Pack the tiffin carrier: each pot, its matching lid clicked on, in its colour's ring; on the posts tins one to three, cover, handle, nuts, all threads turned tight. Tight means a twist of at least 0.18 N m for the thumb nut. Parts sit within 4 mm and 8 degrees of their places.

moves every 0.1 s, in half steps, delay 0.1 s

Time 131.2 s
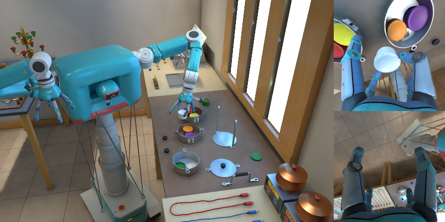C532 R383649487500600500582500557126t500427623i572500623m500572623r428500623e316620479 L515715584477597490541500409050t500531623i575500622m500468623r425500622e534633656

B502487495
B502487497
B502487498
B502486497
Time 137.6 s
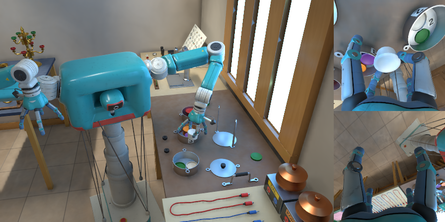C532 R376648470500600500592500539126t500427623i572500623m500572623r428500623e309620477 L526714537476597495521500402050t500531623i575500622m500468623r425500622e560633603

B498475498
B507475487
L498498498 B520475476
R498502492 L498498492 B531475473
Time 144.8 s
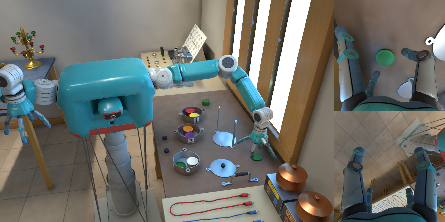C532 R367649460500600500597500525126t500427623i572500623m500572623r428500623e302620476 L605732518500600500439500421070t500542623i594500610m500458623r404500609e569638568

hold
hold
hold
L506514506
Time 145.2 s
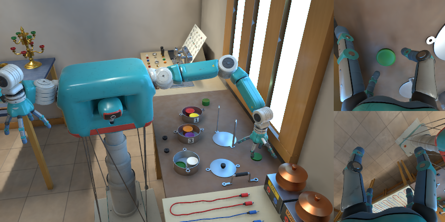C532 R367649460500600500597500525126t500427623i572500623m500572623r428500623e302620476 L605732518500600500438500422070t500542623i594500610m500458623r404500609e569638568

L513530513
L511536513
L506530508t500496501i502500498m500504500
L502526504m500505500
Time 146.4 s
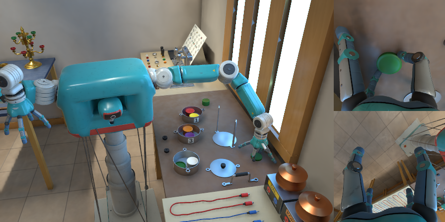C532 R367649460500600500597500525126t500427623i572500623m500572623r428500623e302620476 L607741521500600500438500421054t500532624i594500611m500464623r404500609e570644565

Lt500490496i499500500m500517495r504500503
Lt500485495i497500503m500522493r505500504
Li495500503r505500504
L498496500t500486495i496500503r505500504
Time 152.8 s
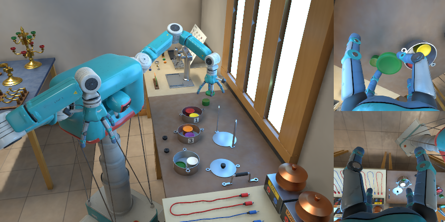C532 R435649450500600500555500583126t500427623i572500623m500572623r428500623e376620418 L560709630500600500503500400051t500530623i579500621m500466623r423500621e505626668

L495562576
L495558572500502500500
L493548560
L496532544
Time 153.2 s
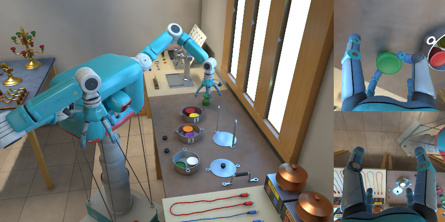C532 R435649450500600500555500583126t500427623i572500623m500572623r428500623e376620418 L558723647500600500503500400051t500530623i579500621m500466623r423500621e504627670

L497516524
hold
hold
hold
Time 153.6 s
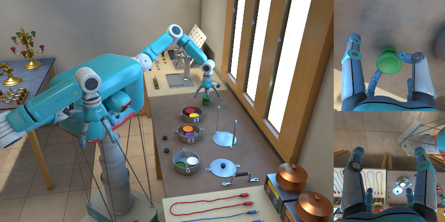C532 R435649450500600500555500583126t500427623i572500623m500572623r428500623e376620418 L558728653500600500502500400051t500530623i579500621m500466623r423500621e504628670

L500498500
L500500500
L498512500
L496524500500498500500
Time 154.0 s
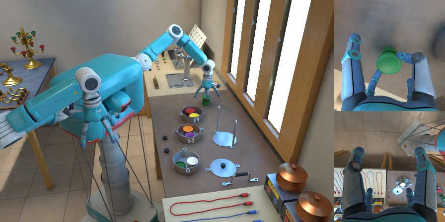C532 R435649450500600500555500583126t500427623i572500623m500572623r428500623e376620418 L558728653500600500502500400051t500530623i579500621m500466623r423500621e504628670

L498524500
L498518500
L498514500
L500510500t500490497i499500500m500516496r501500501
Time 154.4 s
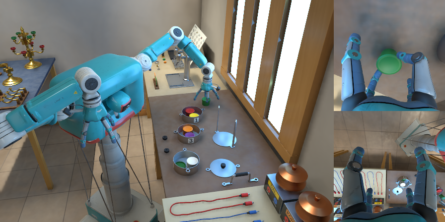C532 R435649450500600500555500583126t500427623i572500623m500572623r428500623e376620418 L557734652500600500503500400051t500530623i579500621m500466623r423500621e506631669

Lt500496499m500505499r501500500
Lt500501500i501500500m500499500r500500499
Lt500502500i501500500m500497501r499500500
Lt500503500m500496501r499500500
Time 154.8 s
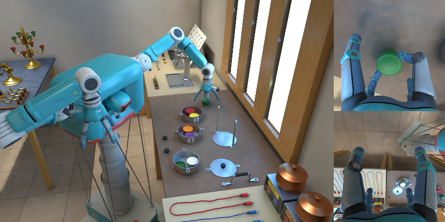C532 R435649450500600500555500583126t500427623i572500623m500572623r428500623e376620418 L557735653500600500503500400052t500531623i578500621m500465622r425500621e506632669

L500498500t500504500m500496500
Lt500507500i508500495m500495500r491500495
Lt500506500i509500494m500498500r486500492
Li510500494m500499500r486500492
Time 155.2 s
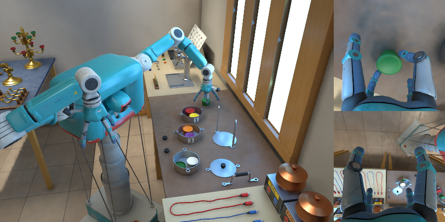C532 R435649450500600500555500583126t500427623i572500623m500572623r428500623e376620418 L557735653500600500503500400060t500535623i579500621m500462623r423500621e507632669

Li509500493r489500492
Li509500493r493500494
hold
hold
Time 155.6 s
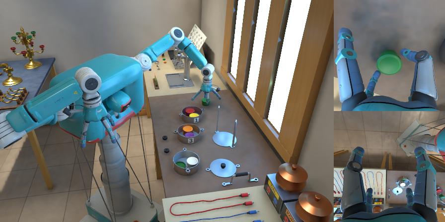C532 R435649450500600500555500583126t500427623i572500623m500572623r428500623e376620418 L557735653500600500503500400066t500540623i592500612m500460623r407500611e507632669

hold
L498480492r499500499
L499464482
L500474464
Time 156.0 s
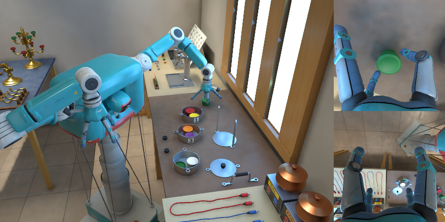C532 R435649450500600500555500583126t500427623i572500623m500572623r428500623e376620418 L557734652500600500503500400066t500540623i596500609m500460623r404500609e506631669

L498496452
L500516462
L501524484
L498526496
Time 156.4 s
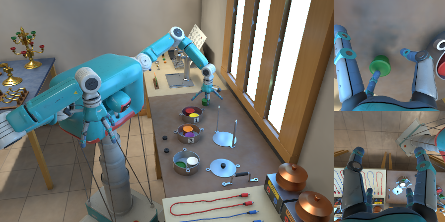C532 R435649450500600500555500583126t500427623i572500623m500572623r428500623e376620418 L558732644500600500503500400066t500540623i596500609m500460623r404500608e507632669

L498532498
L498532498m500501502
L498524498t500501500m500500504
L498502498
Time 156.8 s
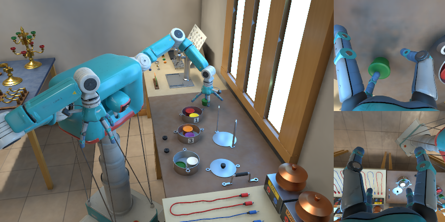C532 R435649450500600500555500583126t500427623i572500623m500572623r428500623e376620418 L558734644501600503504503400067t500540623i596500609m500459620r404500608e509634668

L498480502494502498500t500501500m500499505
L499478516494502490500t500501500m500499504
L499482528497500480500m500500501
L499490532499500478500m500501499
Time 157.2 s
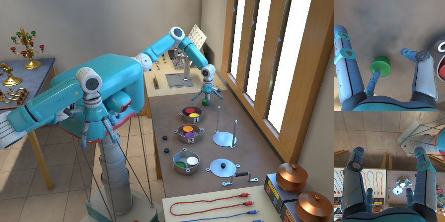C532 R436649450500600500555500583126t500427623i572500623m500572623r428500623e376620418 L558731645504600501503501400070t500541623i596500609m500458624r404500608e506630669

L500498534499500478500
L501500530499500478500
L499498524499500482500
L499496514500500490500
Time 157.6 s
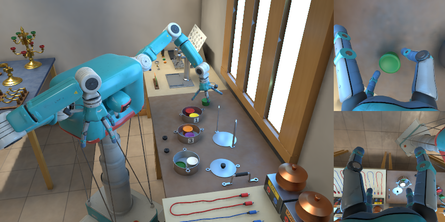C532 R435649450500600500555500583126t500427623i572500623m500572623r428500623e376620418 L558731651520598501503500400069t500541623i596500609m500459624r404500608e501625671

hold
hold
hold
hold
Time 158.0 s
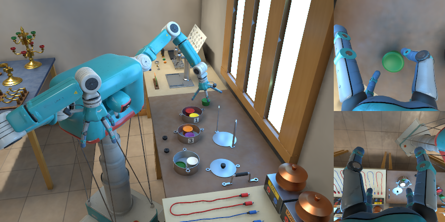C532 R435649450500600500555500583126t500427623i572500623m500572623r428500623e376620418 L558730653525597501503500400069t500541623i596500609m500459624r404500608e500624671

hold
hold
hold
L500498500
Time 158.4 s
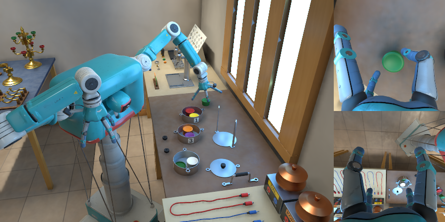C532 R435649450500600500555500583126t500427623i572500623m500572623r428500623e376620418 L558730653525597501503500400069t500541623i596500609m500459624r404500608e500624671

hold
hold
L498512498
L496522498t500496500m500504500
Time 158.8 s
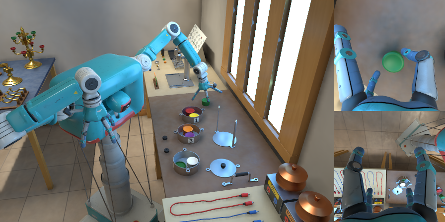C532 R435649450500600500555500583126t500427623i572500623m500572623r428500623e376620418 L559730653525597501503500400069t500541623i596500609m500459624r404500608e501624671

L498524500t500495500m500505500
L498518502t500495500m500505500
L498510502t500495500m500506500
Lt500495500m500506500
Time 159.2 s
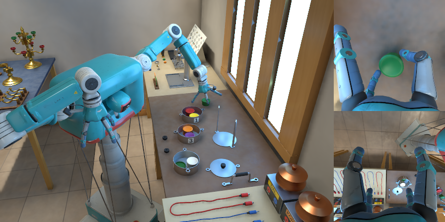C532 R435649450500600500555500583126t500427623i572500623m500572623r428500623e376620418 L558735653525597501503500400061t500537623i596500609m500463624r404500608e503627671

L500498500t500495500m500506500
Lt500495500m500506499
Lt500498499
Lt500493498i499500501m500513496r502500502
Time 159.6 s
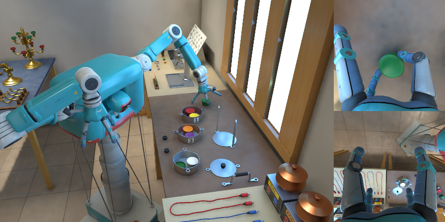C532 R435649450500600500555500583126t500427623i572500623m500572623r428500623e376620418 L558736653525597501503500400052t500532623i596500609m500467624r404500608e503628671

Lt500487496i496500504m500520493r504500503
Lt500485495i494500505m500521492r505500504
Li494500505m500521492r505500504
Lt500485495i495500504r505500504
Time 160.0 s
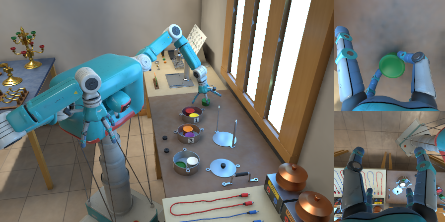C532 R435649450500600500555500583126t500427623i572500623m500572623r428500623e376620418 L558736653525597501503500400049t500532623i594500611m500469623r406500610e503628671

L500492500i495500504r505500504
L498472498i495500503r506500504
L496450492r506500504
L486440463i498500501r506500503
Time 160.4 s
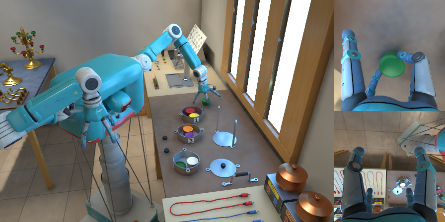C532 R435649450500600500555500583126t500427623i572500623m500572623r428500623e376620418 L558734652525597501503500400049t500531623i587500616m500469623r413500615e502626671

L477440435i495500503r506500503
L472452417i494500503r506500503
L468466406500498500500
L466476402
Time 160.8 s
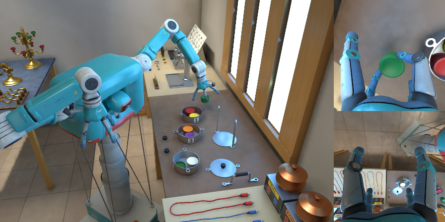C532 R435649450500600500555500583126t500427623i572500623m500572623r428500623e376620418 L554722640525597501503500400049t500531623i581500619m500469623r420500619e498620671

L466480402i496500502r503500502
L468484400
L468486400
L466486402
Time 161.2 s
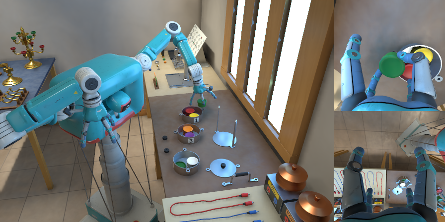C532 R435649450500600500555500583126t500427623i572500623m500572623r428500623e376620418 L547718618525597502504501400049t500531623i577500621m500469623r423500621e503625669

L466486402e556548466
L468486402498498500500
L468486400
L466488402
